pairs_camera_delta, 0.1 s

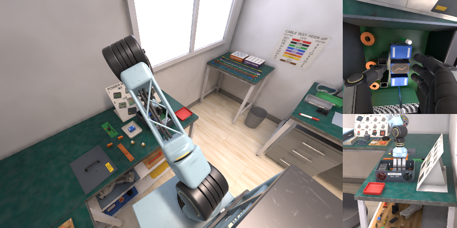R -152 15 1114, 7 63 78, 69 -59 41, 66, tips 0 -46 176, 30 44 178, 0 44 178, -30 44 178. Camera 862, 0 -69 -73

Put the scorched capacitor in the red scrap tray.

position x=+0 y=+0 z=+0 grip=-11 thumb thumb_x=+0 thumb_y=+11 thumb_z=+0 index index_x=+0 index_y=+0 index_z=+0 middle middle_x=+0 middle_y=-7 middle_z=+1
